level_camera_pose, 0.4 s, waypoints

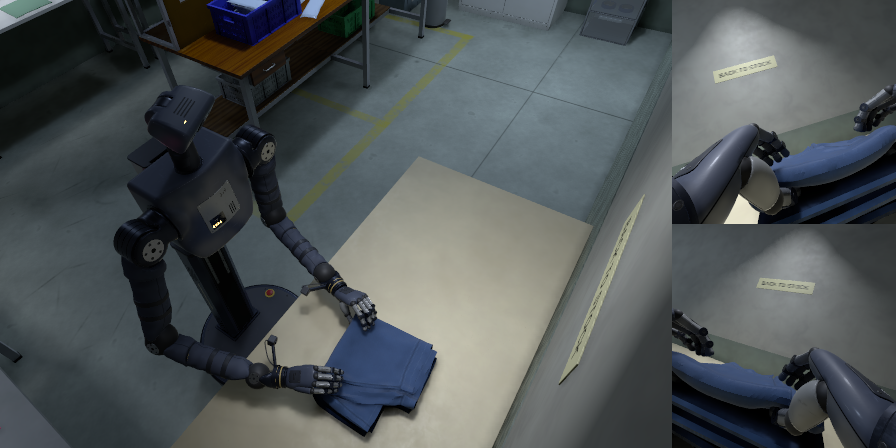R -87 1263 477, 84 54 11, 54 -79 -29, 37, tips 15 21 124, 21 73 125, 4 73 125, -13 73 122, -28 75 109. L -6 1263 624, 36 53 -77, -54 79 30, 42, tips 15 -16 124, 21 -73 125, 4 -73 125, -13 -73 122, -28 -75 110. Base. Camera 2147, -5 77 64, 100 7 0
R478816369584554511554421471037t500500500i500500500m500500500r500500500l500500500 L498816406536553423446579530042t500500500i500500500m500500500r500500500l500500500 B500500500

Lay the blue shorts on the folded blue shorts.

R479815369584554511554421471044t500496500i500502500m500502500r500504500l500502500 L499815406536553423446579530045t501499501i500497500m500497500r500497500l501497499
